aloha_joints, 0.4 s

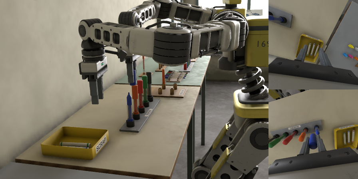R joints 106 -13 -100 72 -71 83 -96, 383 145 189, -1 -1 -100, 3 100 -1, 23. L joints 92 67 -86 99 -88 96 -143, 436 355 180, 0 -1 -100, -8 100 -1, 40. Torso joints 381. Base. Camera 73 1201 464, 27 -92 -28, -96 -26 -5
[1.599, 1.177, -1.493, 1.731, -1.540, 1.670, -2.503, 0.36, 1.845, -0.228, -1.741, 1.249, -1.237, 1.448, -1.680, 0.21, 0.381, 0.000, 0.000, 0.000]

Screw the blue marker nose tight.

[1.598, 1.188, -1.489, 1.703, -1.548, 1.672, -2.526, 0.36, 1.721, -0.313, -1.826, 1.130, -1.310, 1.365, -1.714, 0.00, 0.381, 0.000, 0.000, 0.000]
